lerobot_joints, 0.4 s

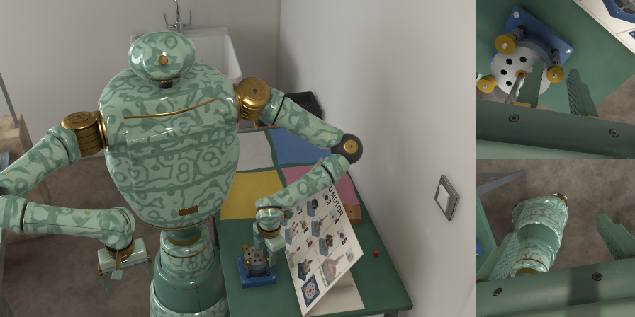R joints 98 53 -107 127 -122 93 -134, 354 -208 275, 0 1 -100, 1 -100 -1, 98. L joints 61 52 -102 126 76 -87 -152, 277 207 106, 0 0 -100, 98 19 0, 31. Torso joints 453. Base. Camera 1215 -180 1335, -74 23 -63, 32 95 -2
{"right_j1.pos": 97.9, "right_j2.pos": 52.5, "right_j3.pos": -106.6, "right_j4.pos": 126.5, "right_j5.pos": -122.4, "right_j6.pos": 92.9, "right_j7.pos": -134.4, "right_grip.pos": 89, "left_j1.pos": 60.8, "left_j2.pos": 52.3, "left_j3.pos": -102.4, "left_j4.pos": 125.6, "left_j5.pos": 76.0, "left_j6.pos": -86.8, "left_j7.pos": -151.9, "left_grip.pos": 28, "t1.pos": 452.9, "forward.pos": 0.0, "left.pos": 0.0, "turn_left.pos": 0.0}

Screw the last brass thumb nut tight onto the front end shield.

{"right_j1.pos": 97.9, "right_j2.pos": 52.5, "right_j3.pos": -106.6, "right_j4.pos": 126.5, "right_j5.pos": -122.3, "right_j6.pos": 92.9, "right_j7.pos": -134.5, "right_grip.pos": 89, "left_j1.pos": 58.1, "left_j2.pos": 52.5, "left_j3.pos": -98.9, "left_j4.pos": 125.4, "left_j5.pos": 77.1, "left_j6.pos": -88.7, "left_j7.pos": -110.1, "left_grip.pos": 28, "t1.pos": 452.9, "forward.pos": -0.1, "left.pos": 0.0, "turn_left.pos": 0.0}
